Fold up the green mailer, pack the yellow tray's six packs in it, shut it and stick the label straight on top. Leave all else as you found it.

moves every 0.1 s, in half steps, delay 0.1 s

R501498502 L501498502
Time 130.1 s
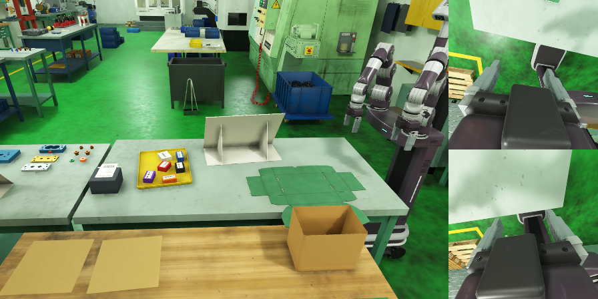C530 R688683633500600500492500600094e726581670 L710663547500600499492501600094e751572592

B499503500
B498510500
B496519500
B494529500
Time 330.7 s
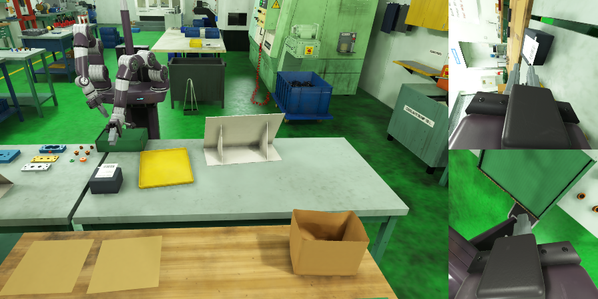C530 R330678650542591502439530427000e304566684 L363680569508531405498595531018e371601657

L506568436
L505564437
L505544439501502502500
L505522444501502502496
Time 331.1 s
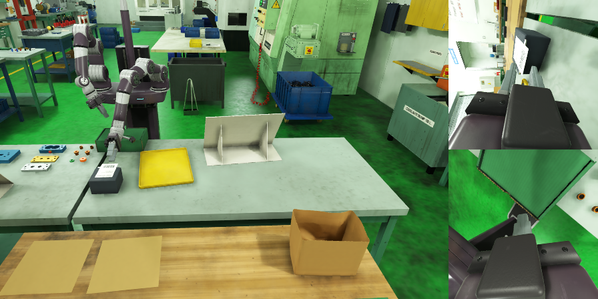C530 R330678650542591501439530427000e304566685 L365694555508531405498595531030e372619650

L503506452
L502502463500502500474
L502496481
L501494493
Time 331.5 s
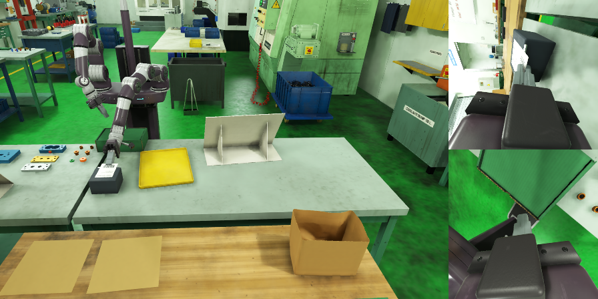C530 R330678650542591501439530427000e304566685 L365696546507531405498595531003e374628647

L500508496
L500508496
L500502500503500501500
L500496504
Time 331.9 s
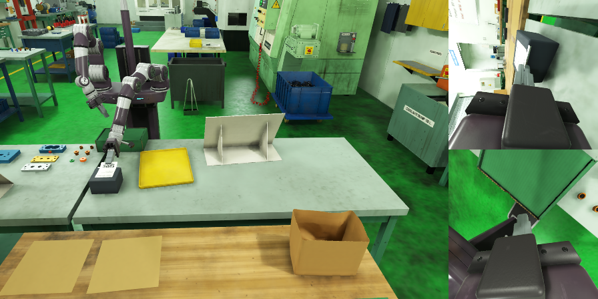C530 R331678650542591502439530426000e304566684 L365694546507530405498595530000e374628647

L499482516
L497464530
L497448553
L498442564
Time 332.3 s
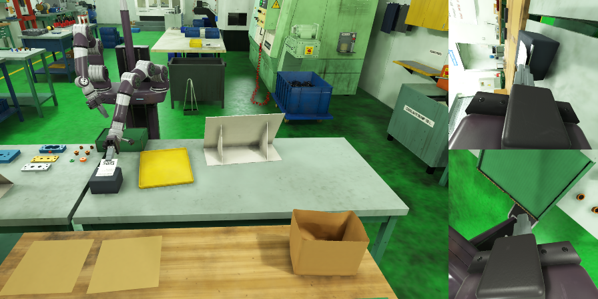C530 R330678650542591502439530427000e304566685 L365690549507531405498595531000e374622648

L497448571496500500500
L497456575493498499500
L497470571490498498500
L497478562490500498500
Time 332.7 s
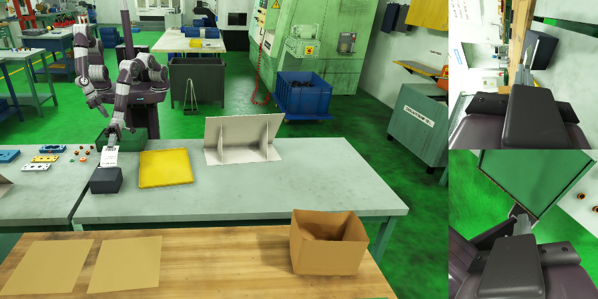C530 R330678650542591502439530427000e304566684 L364680565507528404498596528000e372607654

L499488538493500499500
hold
hold
hold
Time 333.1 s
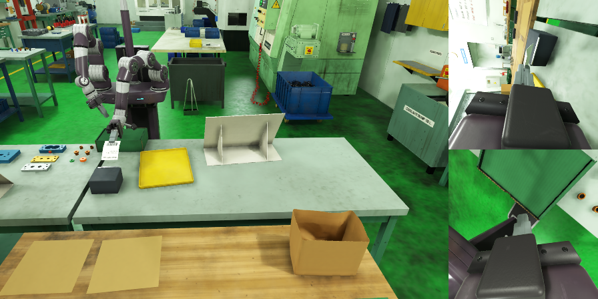C530 R330678650542591502439530427000e304566684 L363679571507524403498597524000e371604657

hold
hold
hold
hold
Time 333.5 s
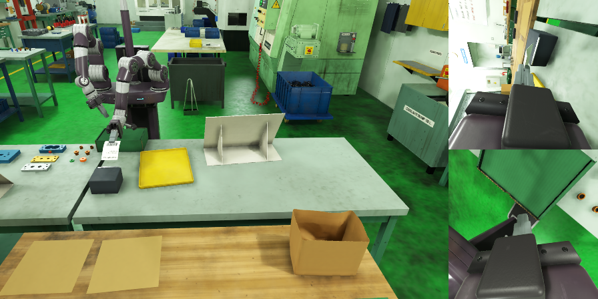C530 R330678650542591502439530427000e304566684 L363678571507524403498597524000e370604657

B496501500
B486505499
B471510497
B458514496
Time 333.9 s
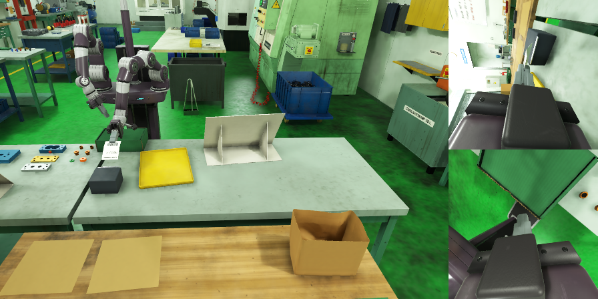C530 R331679653543590502439530427000e305566687 L364679573507524403499597524000e371604660

B449517495
B446519495
B449518495
B457515496
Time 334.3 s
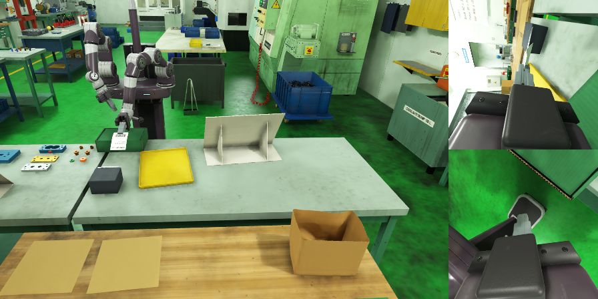C530 R336678677542591501438530427000e309566708 L368678597506524403499597524000e375603679

B469511497
L497502495 B483505498
hold
hold
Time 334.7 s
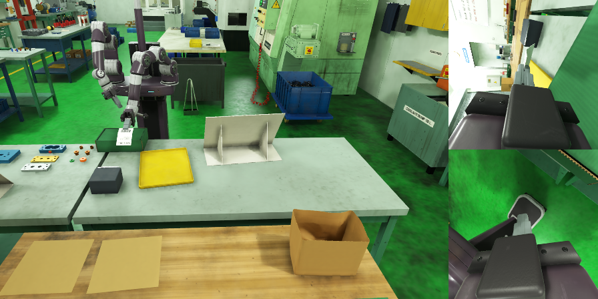C530 R339678688542591500437529428000e313566722 L370678608505524403499597524000e378604693

hold
hold
hold
hold
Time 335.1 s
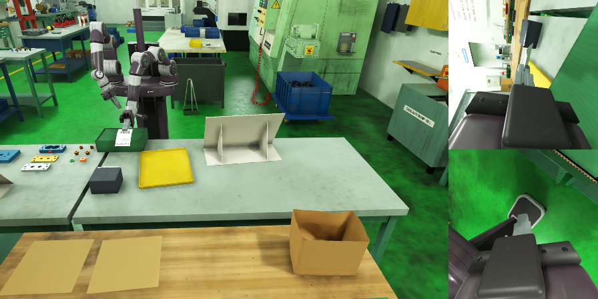C530 R338678687543591501437530428000e313566722 L369679606505524403499597524000e378604693

hold
hold
hold
hold
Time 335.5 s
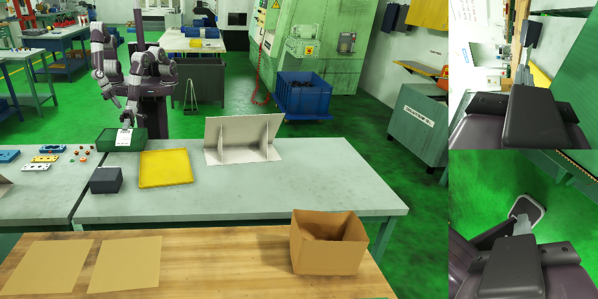C530 R338678687542591501437530428000e313566722 L369679607505524403499597524000e378604693

R504498480510520497500 L496500522
R507498452521542494500 L487502545
R511500423534564487500 L477506565497500499500
R512500403542580486500 L471508577
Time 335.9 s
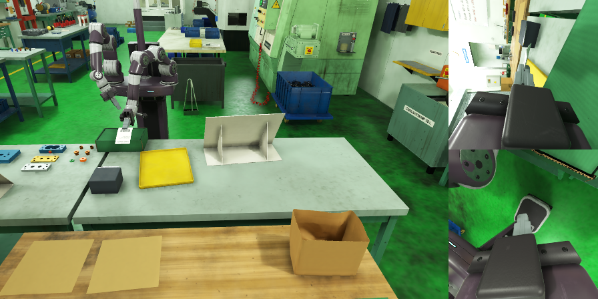C530 R339678680545589501426538445000e312567718 L367679613505524403499597524000e377603695

R513500393544588485500 L469510585
R513500393544590485500 L470510587498498501500
R513500393546590484500 L470510589496498500500
R513500391546590484500 L471508586
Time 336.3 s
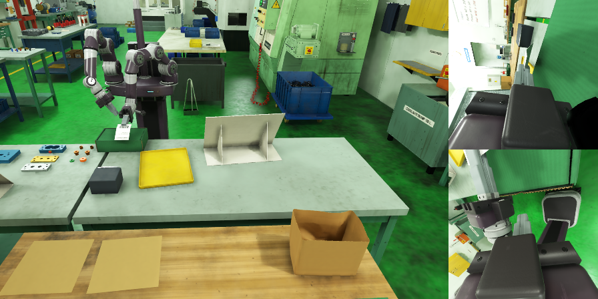C530 R342679658554584499417554513000e311574703 L360681630505523403499597523000e368602702

R513500388544590485500 L477508570
R513498388544590485500 L484504548
R513498388544590485500 L493502526497500499500
R512500394542588486500
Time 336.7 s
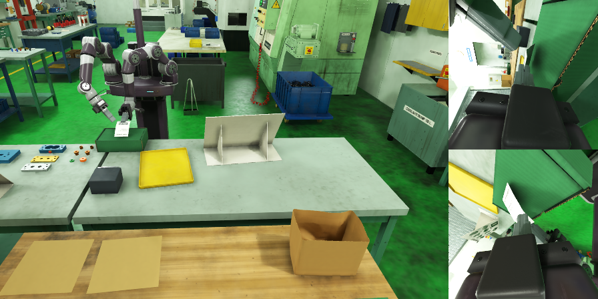C530 R345679635559580491451545575000e311583691 L355683642505521402499598521000e361603709

R508500413534572487500
R507498438522552491500
R504496469512528496500
hold
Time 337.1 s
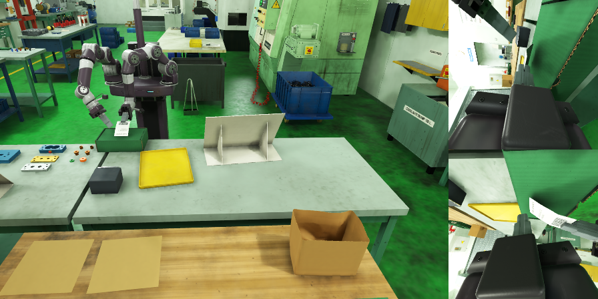C530 R347680619558579483494526596000e312591684 L355683643505521402499598521000e360604709

hold
R501498502
hold
hold
hold
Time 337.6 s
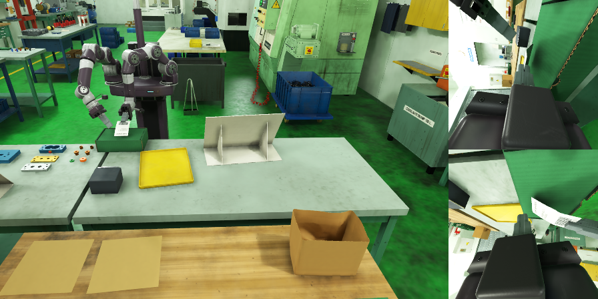C530 R346680618558579482495525597000e312591684 L355683643505521402499598521000e360604709

hold
R504498503
hold
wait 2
R515506504 L503514492
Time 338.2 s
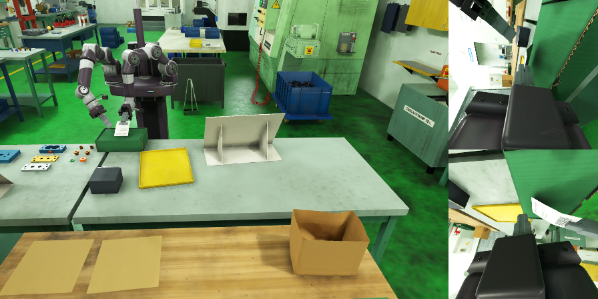C530 R347680618558579482495526597000e312591684 L355683643505521402499598521000e360604709

R530518505 L502530486
R546530506 L502538490
R554534505 L503536501
R548530507 L503532510
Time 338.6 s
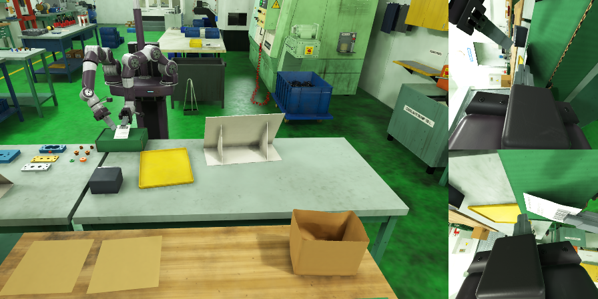C530 R353685619558579482495525597000e315593683 L355689640506520402499598520000e360609707

R535522507 L500526513
R517528507 L499516512
R505538506
R500538504
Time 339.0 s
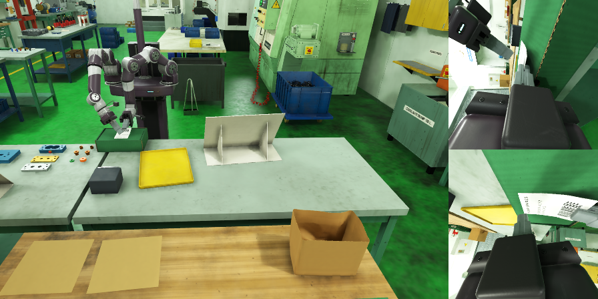C530 R359691620558579482495525597000e320597681 L355694642506520402499598520000e358615707

R499530503
R501514502
R502508504
R501496511
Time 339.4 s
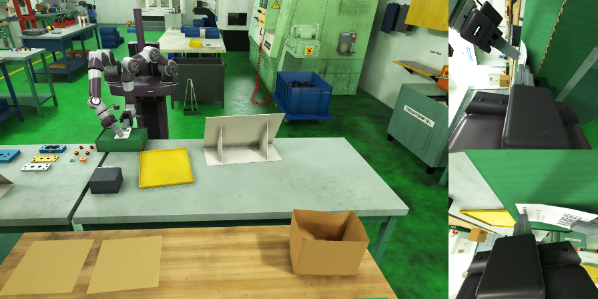C530 R359695620558579482495526596000e320601680 L355694642505520402499598520000e358615707

R501482520
R500480540
R500488549
R500506540500500500500
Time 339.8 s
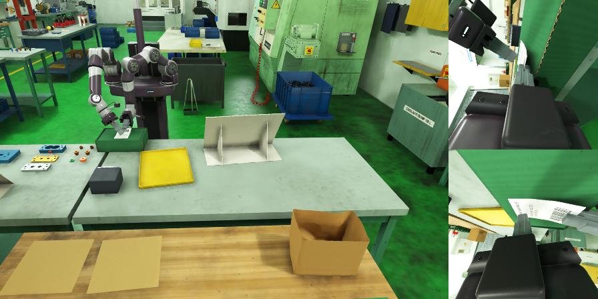C530 R359693625558579482495526596000e320596682 L355694642506521402499598521000e358615707

R502518526
R502522513
R501520506
hold
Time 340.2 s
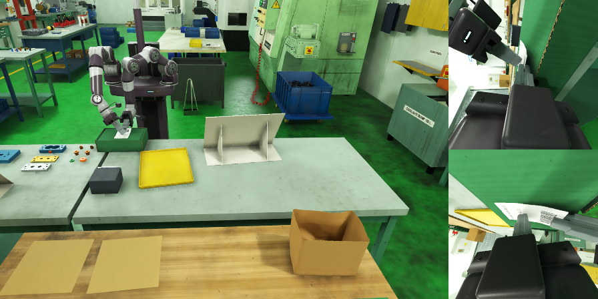C530 R359695629559579481495526596000e320595684 L355694642505521402499598521000e358615707

L501496502500500500514
L501496502500500500509
hold
R500516504
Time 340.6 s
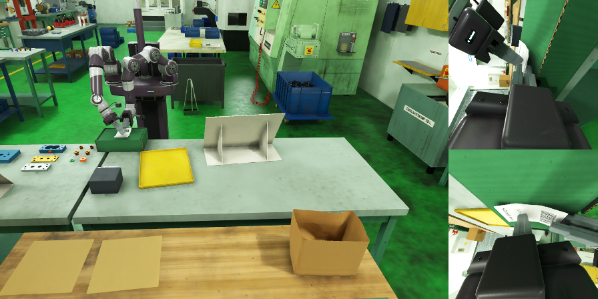C530 R359695629559579481495527596000e319596684 L355694642505520402499598520008e358614707

L501502506
L501500524
L502498548
L499492570
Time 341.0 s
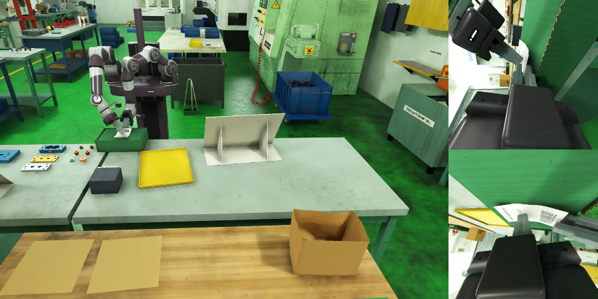C530 R359695629559579481495527596000e319596684 L355694645505520402499598520008e358614708

R500512504 L498486577
R500498509 L499488552
R501480515
R501476533
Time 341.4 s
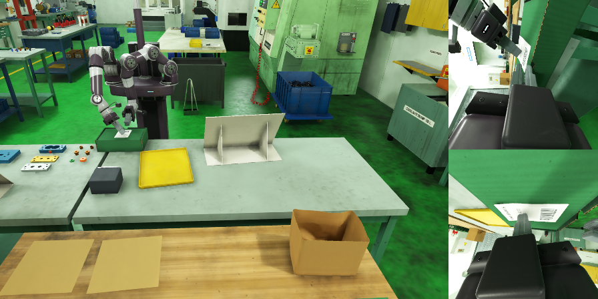C530 R359695630559579482495526596000e319596684 L354692657505521402499598521009e353611716

R500484549 L502498504
R500506549
R500520536
R500528518
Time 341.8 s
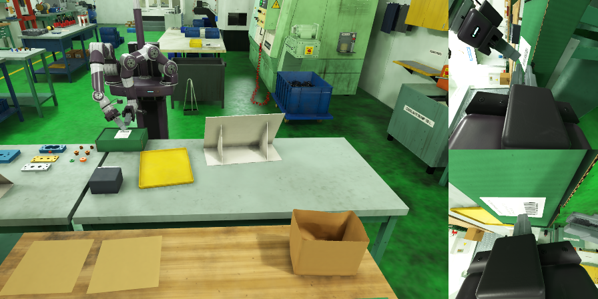C530 R358694638558579481496526596000e320590688 L354692657505521402499598521009e353611716

R500526504
R501520502
hold
hold
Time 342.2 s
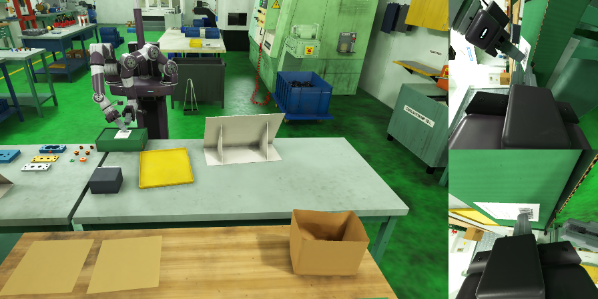C530 R358696639559579481496527596000e319592688 L354692658505521402499598521009e353611716

hold
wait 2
L498502496
hold
hold
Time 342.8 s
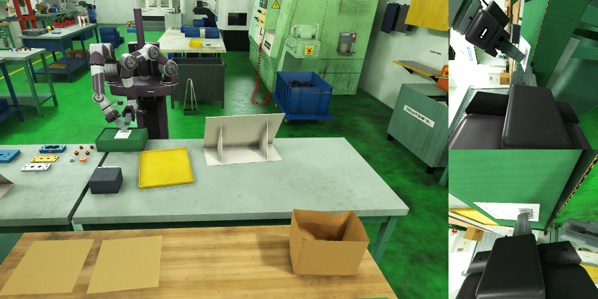C530 R358696639559578481496527596000e319592688 L354692657505521402499598521009e353612716

hold
R501490502
R496462502502498504514 L504496498500500500508
R468442503493484508511 L513484500
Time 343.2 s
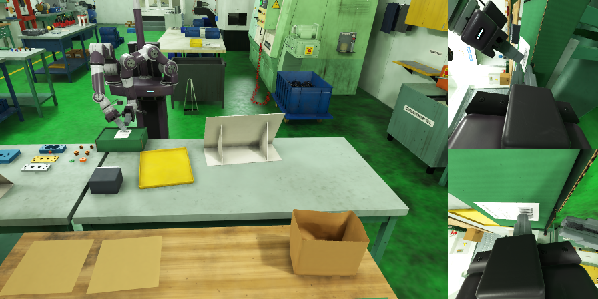C530 R358694639558579482495526597000e319591688 L354692657505521402499598521009e353612716

R435442512487470513522 L526470507498500501518
R417446517484462517500 L541456511
R412450517483460520513 L551446508500500500514
R414452516483460520500 L556442505
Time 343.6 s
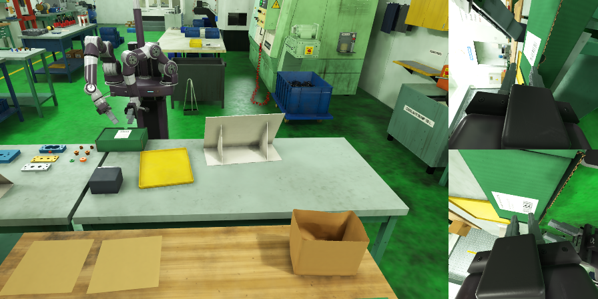C530 R345683641555583485473534590033e313582693 L360685658505521402499598521043e356607716

R415452513483460520511 L557444507500498500506
R413452514483460520500 L546454506
R416454515485462519505 L531468504
R431460514487468515500 L517482503
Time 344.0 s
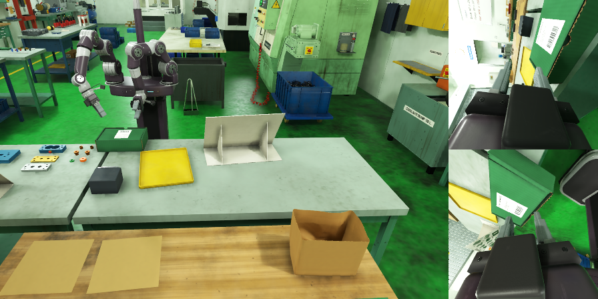C530 R327673643547587488445540573050e306575699 L370675659505522403498598522050e364595715

R452472511490478512500
R476486505495488507500
R493494504
hold
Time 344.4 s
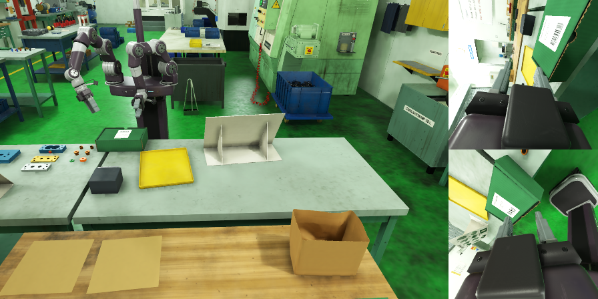C530 R318669645543590489433540563050e303571703 L371674659506521402499598521050e366593715

R501498502
hold
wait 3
L503498505
hold
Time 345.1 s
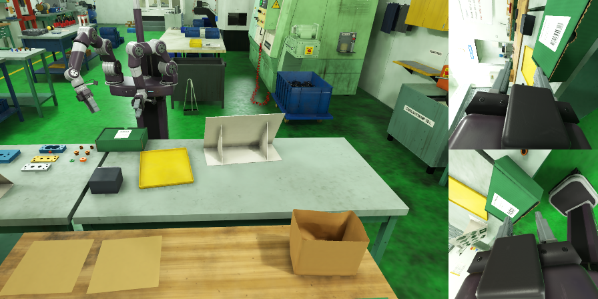C530 R318669645543590489433540563050e303571703 L371674659506521402499598521050e366593715

hold
hold
hold
hold
